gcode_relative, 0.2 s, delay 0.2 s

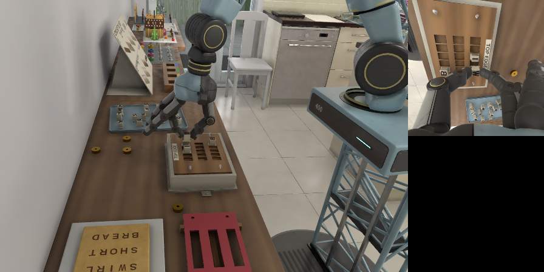R 559 -87 104, 12 -1 -99, 99 -8 12, 14, tips 0 -20 176, 30 114 166, 0 17 178, -30 105 171. Base. Camera 728 715 545, -23 -84 -48, -97 23 7

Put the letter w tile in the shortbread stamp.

G91 G1 X0.0 Y0.0 Z0.0 A0.0 B0.0 C0.0 S0.4
